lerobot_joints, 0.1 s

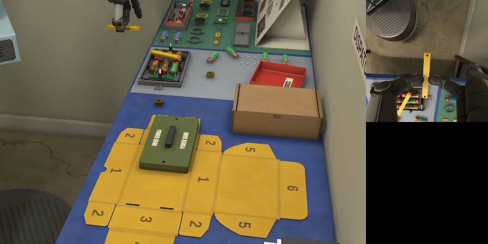R joints -8 32 14 125 -18 24 -21, 549 181 915, 1 0 -100, 54 84 1, 8, tips 0 -19 158, 30 105 172, 0 12 160, -30 111 168. Torso joints 552. Base. Camera 82 -1348 1610, 34 75 -57, 91 -41 0
{"j1.pos": -8.5, "j2.pos": 31.8, "j3.pos": 13.9, "j4.pos": 125.4, "j5.pos": -17.9, "j6.pos": 24.0, "j7.pos": -20.6, "grip.pos": 5, "thumb_x.pos": 0.0, "thumb_y.pos": -19.0, "thumb_z.pos": 157.8, "index_x.pos": 30.3, "index_y.pos": 104.8, "index_z.pos": 172.2, "middle_x.pos": 0.0, "middle_y.pos": 12.3, "middle_z.pos": 159.8, "ring_x.pos": -30.3, "ring_y.pos": 111.1, "ring_z.pos": 168.2, "t1.pos": 551.7, "forward.pos": 0.0, "left.pos": 0.0, "turn_left.pos": 0.0}

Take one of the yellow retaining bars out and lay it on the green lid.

{"j1.pos": -8.4, "j2.pos": 31.7, "j3.pos": 14.0, "j4.pos": 125.5, "j5.pos": -17.9, "j6.pos": 24.1, "j7.pos": -20.6, "grip.pos": 0, "thumb_x.pos": 0.0, "thumb_y.pos": -16.3, "thumb_z.pos": 156.4, "index_x.pos": 30.3, "index_y.pos": 111.1, "index_z.pos": 167.6, "middle_x.pos": 0.0, "middle_y.pos": 8.3, "middle_z.pos": 157.8, "ring_x.pos": -30.3, "ring_y.pos": 111.5, "ring_z.pos": 167.7, "t1.pos": 551.6, "forward.pos": 42.7, "left.pos": 0.0, "turn_left.pos": 0.0}
